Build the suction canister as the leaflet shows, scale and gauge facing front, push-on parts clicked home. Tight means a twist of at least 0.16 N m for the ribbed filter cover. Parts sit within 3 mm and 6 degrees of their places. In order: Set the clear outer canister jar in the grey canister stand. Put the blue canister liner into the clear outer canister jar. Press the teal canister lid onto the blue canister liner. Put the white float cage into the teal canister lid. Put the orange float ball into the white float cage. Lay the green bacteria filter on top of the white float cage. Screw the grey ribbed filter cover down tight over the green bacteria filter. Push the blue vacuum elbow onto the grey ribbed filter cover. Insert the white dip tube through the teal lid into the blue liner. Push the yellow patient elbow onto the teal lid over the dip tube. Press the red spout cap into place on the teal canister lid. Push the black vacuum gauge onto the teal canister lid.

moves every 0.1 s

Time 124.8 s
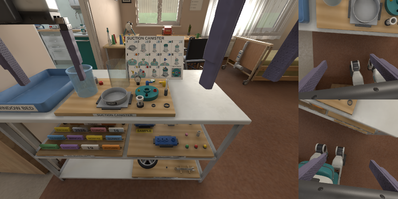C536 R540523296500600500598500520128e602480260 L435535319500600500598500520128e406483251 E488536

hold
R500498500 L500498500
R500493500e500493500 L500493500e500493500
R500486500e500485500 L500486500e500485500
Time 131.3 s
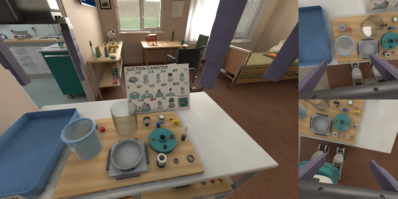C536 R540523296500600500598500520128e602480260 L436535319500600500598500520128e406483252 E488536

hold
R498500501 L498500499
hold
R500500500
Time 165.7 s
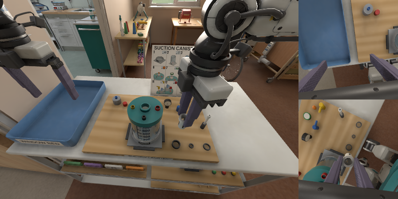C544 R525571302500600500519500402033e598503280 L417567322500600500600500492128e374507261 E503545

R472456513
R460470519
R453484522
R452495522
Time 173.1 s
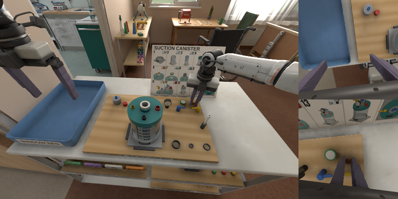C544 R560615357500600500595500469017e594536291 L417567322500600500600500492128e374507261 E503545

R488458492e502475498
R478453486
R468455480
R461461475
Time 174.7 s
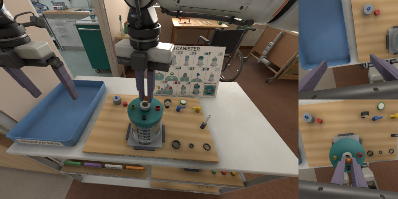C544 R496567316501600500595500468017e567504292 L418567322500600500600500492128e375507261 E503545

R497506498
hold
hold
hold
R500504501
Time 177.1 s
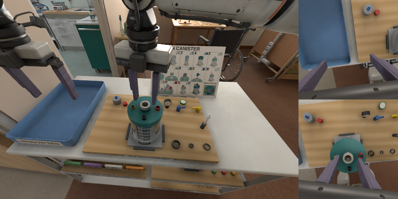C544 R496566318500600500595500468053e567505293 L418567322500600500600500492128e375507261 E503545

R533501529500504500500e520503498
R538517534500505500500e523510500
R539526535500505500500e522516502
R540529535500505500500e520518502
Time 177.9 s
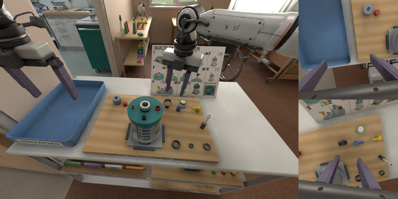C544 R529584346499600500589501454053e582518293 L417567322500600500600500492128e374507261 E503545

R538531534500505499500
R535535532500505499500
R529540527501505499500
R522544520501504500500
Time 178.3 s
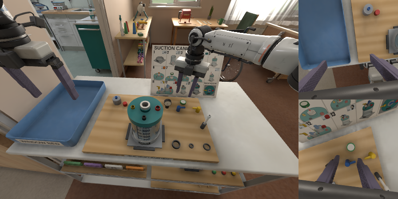C544 R544600360500600499585500447053e582527295 L418567322500600500600500492128e374507261 E503545

R513540513501503500500
R506530506
R501517502
hold
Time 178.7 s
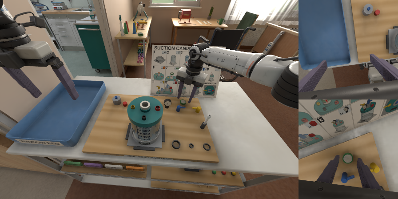C544 R548613363500600500584500445053e580535296 L418567322500600500600500492128e374507261 E503545

R500501500
hold
R500500500500501500500
hold
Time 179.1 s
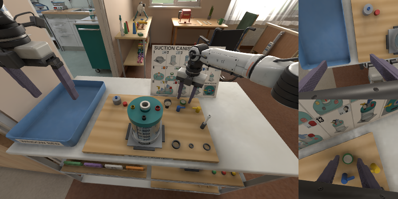C544 R548614363500600500583500445053e580535296 L417567322500600500600500492128e374507261 E503545

hold
R499505500
R498511500
R499513500
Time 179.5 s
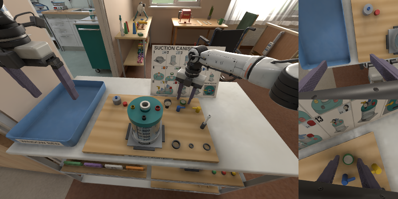C544 R548616363500600500583500444053e580536296 L418567322500600500600500492128e374507261 E503545

R500511500
R500507500
hold
hold
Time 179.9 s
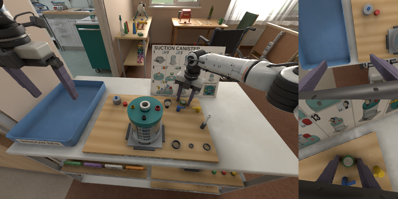C544 R548619363500600500583500444053e579538296 L418567322500600500600500492128e374507261 E503545

hold
R500499500500500500478
hold
hold
hold
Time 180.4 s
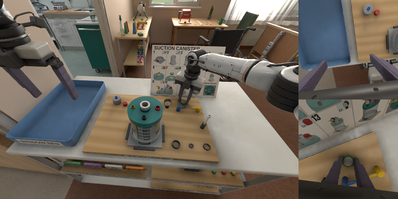C544 R548619363500600500583500444034e579538296 L418567322500600500600500492128e374507261 E503545

hold
hold
R499495500500500500496
R499485500
R497472497
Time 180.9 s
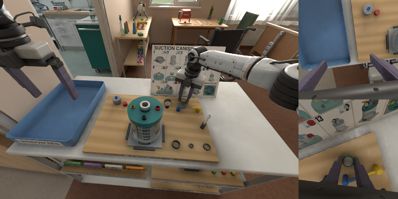C544 R547614363500600500583500444033e580536296 L418567322500600500600500492128e374507261 E503545

R492460492
R484454485e506470496
R475455477e505470495
R469460471
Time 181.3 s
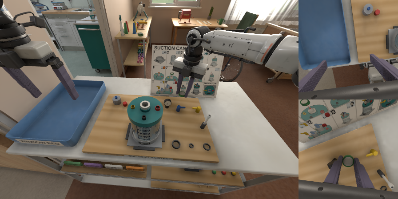C544 R539595356500600501583500444033e583525295 L418567322500600500600500492128e375507261 E503545

R465465468
R463469467
R462470466
R462470466
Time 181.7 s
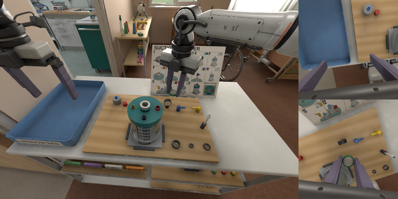C544 R523581341500600501583500444033e582516293 L418567322500600500600500492128e375507261 E503545

R462469466
R462469466
R461470466
R462474467
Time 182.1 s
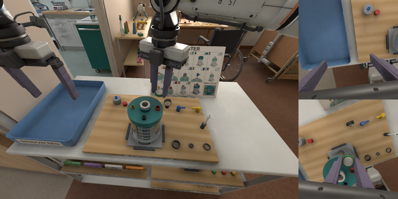C544 R506568326500600500583500444033e574508292 L418567322500600500600500492128e375507261 E503545

R464479468e477482496
R471490474
R482503484
R492509492
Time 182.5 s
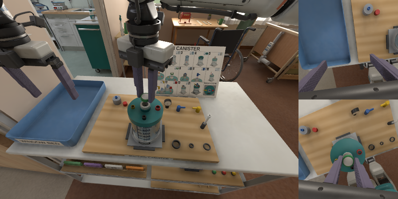C544 R495565316500600500583500444033e566502291 L418567322500600500600500492128e375507261 E503545

R497506497
hold
hold
hold
R501507502
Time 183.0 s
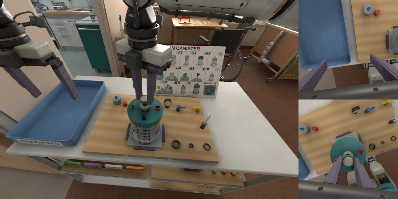C544 R495566316500600500583500444033e566503292 L418567322500600500600500492128e374507261 E503545

R501513502
R501514502
R500511501
R500506500
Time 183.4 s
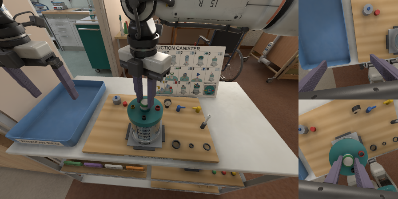C544 R495571317500600500583500444034e566506293 L417567322500600500600500492128e374507261 E503545

hold
hold
R500500500
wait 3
R500500500500500500510 L500500500500500500460
L500500500500500500460
L500500500500500500460
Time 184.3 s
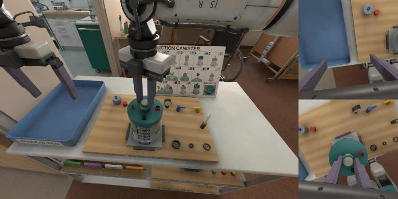C544 R495571317500600500583500444033e567506293 L418567322500600500600500492120e374507261 E503545

L500500500500500500460
L500500500500500500466
hold
hold
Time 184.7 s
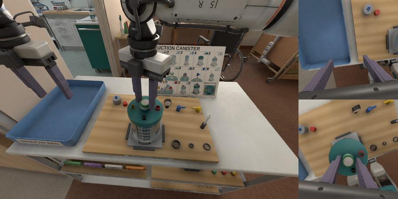C544 R495571317500600500583500444043e567506293 L417567322500600500600500492088e374507261 E503545

hold
hold
hold
R501497500 L502502502500499500500
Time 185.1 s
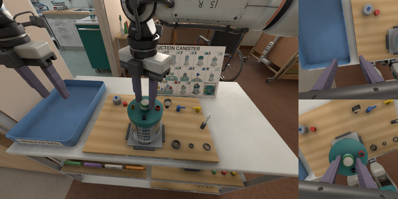C544 R495571317500600500583500444043e567506293 L418567322500600500600500493064e374507261 E503545

R503490500500499500500 L506507508500497500500
R511485499500497500500 L512514516500494500500
R530488498500495500500 L519521524500489500500
R547493497500493500500 L525526531500485500500e521502531
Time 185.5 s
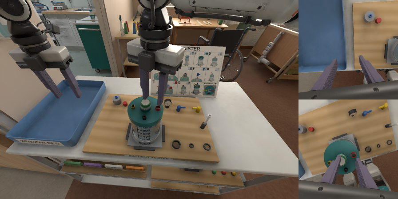C544 R504566316500600500586500449043e573504291 L424575330500600499600500505064e379506268 E503545

R555497496500491500500 L529529534501481500500e525506535
R556500496500489500500 L529531536501479500500
R557501496500487499500 L529531536501478500500
R557502496500487499500e545509478 L529531536501477500500
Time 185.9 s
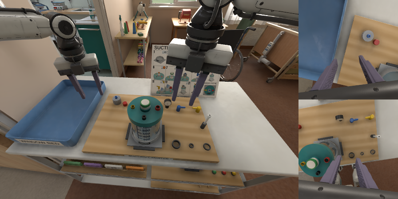C544 R529566314499600501594501465043e595507284 L437588346499600499593501536064e392509284 E503545

R557502496499488499500e543508474 L529531536501478500500
R557502496499488499500 L528530535501480499500
R557502496500488499500 L527528533501482499500
R556502496500489499500 L523523529501486500500
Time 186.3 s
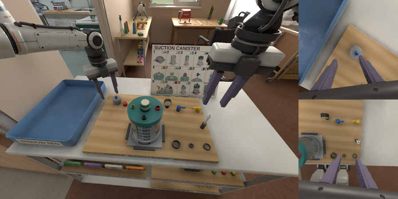C544 R554567313500600501598501483043e613513272 L449601360500600499579501561064e409516297 E503545

R552502496499490499500 L516516521501492500500
R544501496499492500500 L509510513502496500500
R531500497500495500500 L504504506501498500500
R519500498
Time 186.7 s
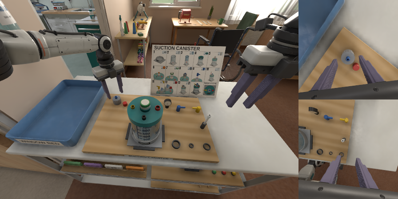C544 R571567311499600500600501493043e623518261 L452605365500600499575501566064e417521301 E503545

R508501500500499499500
R502500501 L499500500
hold
hold
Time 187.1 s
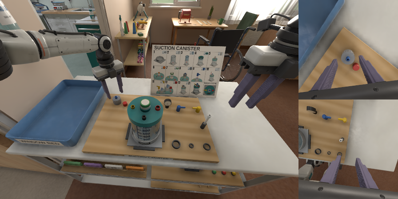C544 R572567311500600500600500493043e624519260 L452605365500600500575500566064e417521301 E503545

L499507499
L499514499501500500500e498503500
L499519500e500505501
L500519500
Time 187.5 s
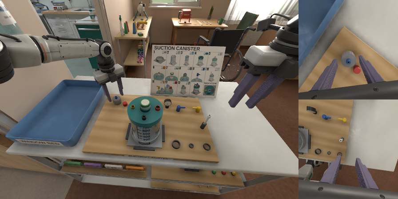C544 R572567311500600500600500493043e624519260 L452611365500600500575500566064e417523301 E503545

L500517500
L500514500
L500508500
hold
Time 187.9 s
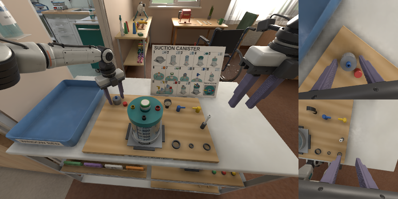C544 R572567311500600500600500493043e624519260 L452616365500600501575500566064e417526302 E503545

hold
L500500500500500500460
L500500500500500500460
L500500500500500500460
hold
L500500500500500500460
L500500500500500500490
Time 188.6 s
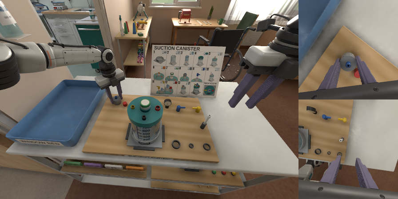C544 R572567311500600500600500493043e624519260 L452616365500600501575500566044e417526302 E503545

L500498500500499500490
L500490500500499500490
L501479499500499500500
L502464498500497500500
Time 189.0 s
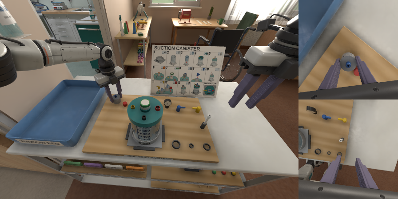C544 R572567311500600500600500493043e624519260 L452611365500600501574500567044e417524301 E503545

L503453496499494500500e499475494
L509447490499492500500e500470492
Re500497499 L516448483500491500500e499468490
L523454475500490500500e499468488
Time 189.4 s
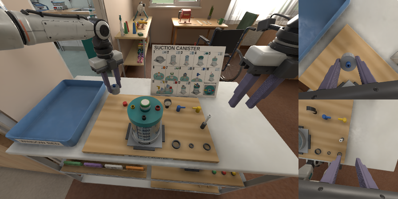C544 R572567311500600500600500493043e624518259 L456589360500600501566500575044e416511297 E503545

L528461468499490500500
L532467463499489500500
L534471462499489499500
L535473461499489499500e508475488
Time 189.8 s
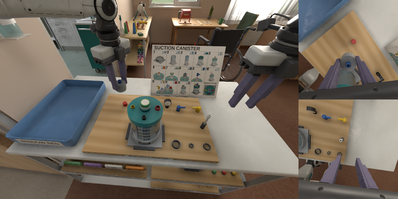C544 R572567311500600500600500493043e624518259 L469574345500600501553499585044e416499292 E503545

L535473461499489500500
L536473461499490500500
L535474461500490500500
L534480462500491500500
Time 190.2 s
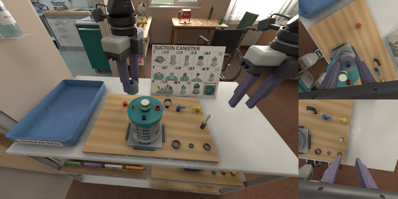C544 R572567311500600500600500493043e624518259 L485562328499600501539500592044e422489287 E503545

L532487465499493499500e517484490
L522499476499496499500e512490495
R500500500 L511508487499497500500
L504509495
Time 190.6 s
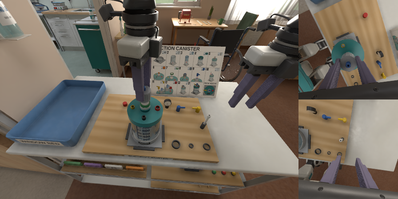C544 R572567311500600500600500493043e624518260 L494561317499600500532500595044e428484285 E503545

L501504499500500499500
hold
hold
L500506501500486500500
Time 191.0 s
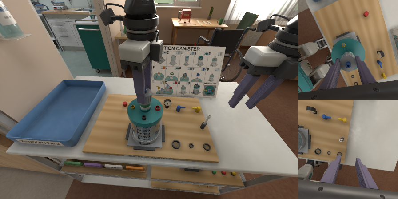C544 R572567311500600500600500493043e624518259 L495562316500600500532500595044e427485285 E503545

L500512501500471501500
L500514500500466501500
L501514499501468500500e508493494
L500513500501480500500e506495496
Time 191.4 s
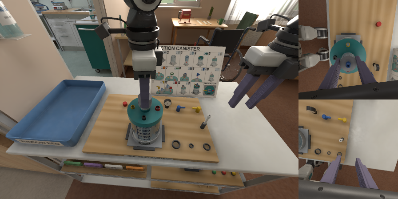C544 R572567311500600500600500493043e624518259 L495568317499600500486500599044e430483283 E503545

L500513500500493500500e503501501
L500513500
L500513500500504500500
L500512501501525500500
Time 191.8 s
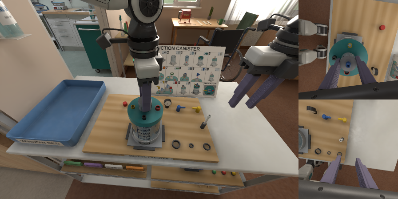C544 R572567311500600501600500493043e624518260 L495571317499600500482500598044e431483284 E503545

L500512501500546500500e492515512
L500512501500556500500e491517512
L500512501500559500500e491519513
L500512501500559500500e492520513
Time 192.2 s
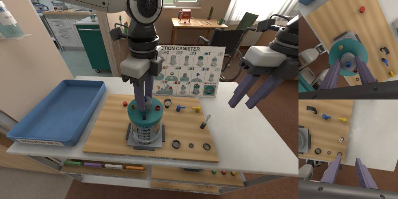C544 R572567311500600501600500493043e624518260 L495571317499600501554500584044e427489289 E503545

L500512501500559500500e492519512
L500512500500559500500e493519511
L499512500500559500500e494519511
L499512500500559501500e495518510
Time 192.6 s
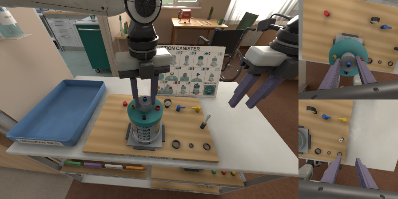C544 R572567311500600501600500493043e624518260 L495571317500600501599500512044e424495293 E503545

L499512500500559501500e496518510
L499512500500559500500e496518509
L499512500500559501500e497517508
L499512500500559501500e497517508
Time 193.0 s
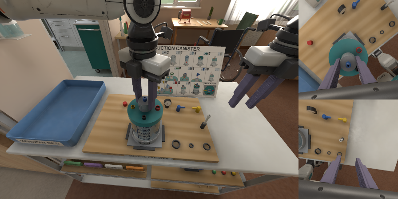C544 R572567311500600501600500493043e624518260 L495571317501600501573500432044e423501296 E503545

L498512500500559501500e497517507
L498512500500559501500e498517507
L498512501500559501500e498516506
L498512501500559501500e499515506
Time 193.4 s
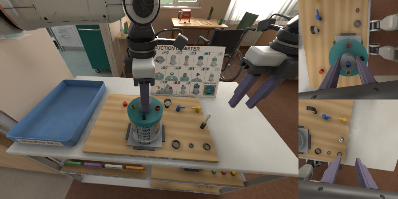C544 R572567311500600501600500493043e624518260 L495571317501600500495500400044e422507298 E503545

L498512501500559501500e499515506
L498512501500559501500e499514505
L498512501500559501500e500515505
L498512501500559500500e498514504
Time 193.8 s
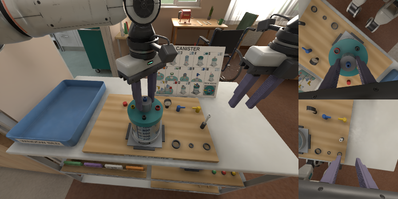C544 R572567311500600501600500493043e624518260 L495571317500600499420500440044e422511300 E503545

L498512502500559500500e499513504
L499512502501559501500e500514504
L499512502500559500500e500514504
L499512502500559500500e500514504
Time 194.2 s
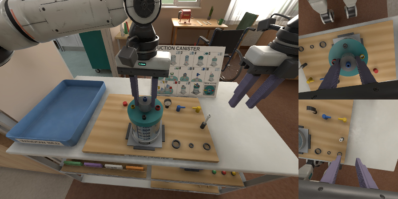C544 R572567311500600501600500493043e624518260 L495571317500600499403500523044e423515301 E503545

L499512502500559500500e498513503
L499512502500559500500e499513503
L499511502500554500500e500512503
L499506501500534500500
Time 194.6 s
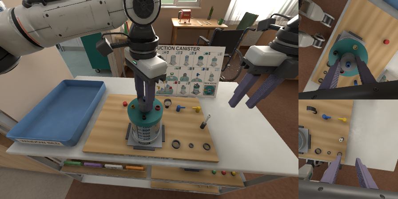C544 R572567311500600501600500493043e624518260 L495572317500600500453500588044e423518302 E503545

L500501501500513500500
L500500501
hold
hold
hold
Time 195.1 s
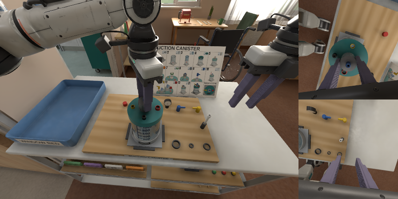C544 R572567311500600500600500493043e624518259 L495571316499600500463500593044e423519302 E503545

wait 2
L500500501500500500510
L500500501500500500509
hold
L500500500
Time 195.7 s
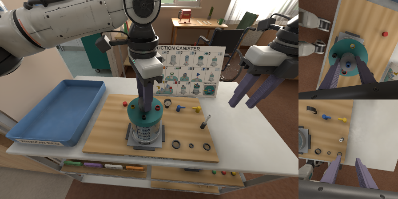C544 R572567311500600500600500493043e624518259 L495571317499600500463500593044e423519302 E503545

hold
hold
L500500500500488500500
L500500500500466500500
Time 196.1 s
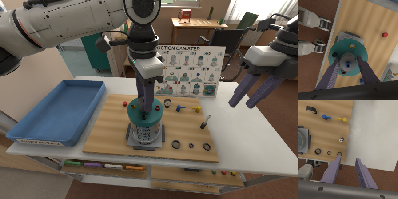C544 R572567311500600500600500493043e624518259 L495571317500600500456500590053e423518302 E503545

L500500500500450500500e500492498
L500500500500445500500
L500500500500444500500e499490497
L500500500500444500500
